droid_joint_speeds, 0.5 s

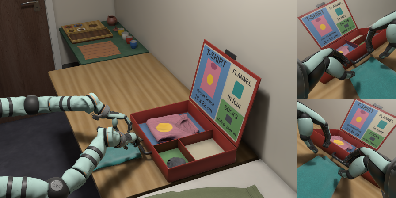R joints 84 33 -45 65 64 -59 61, 765 -51 856, 17 37 -91, 98 7 21, 24, tips 13 21 104, 17 58 105, 3 58 105. L joints 86 32 -45 61 65 -59 61, 771 44 862, 17 -37 -91, -98 7 -20, 25, tips 13 -20 104, 18 -58 105, 4 -58 105. Torso joints 123. Base. Camera 352 -1330 1882, 31 80 -51, 93 -38 -2

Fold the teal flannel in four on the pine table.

[0.03, 0.03, 0.02, 0.03, 0.04, -0.06, 0.02, 0.70, 0.000, 0.000, 0.000, 0.000, 0.000, 0.000, 0.000, 0.000, 0.000, 0.03, 0.02, 0.02, 0.04, 0.04, -0.06, 0.03, 0.69, 0.000, 0.000, 0.000, 0.000, 0.000, 0.000, 0.000, 0.000, 0.000, 0.000, 0.000, 0.000, 0.000]
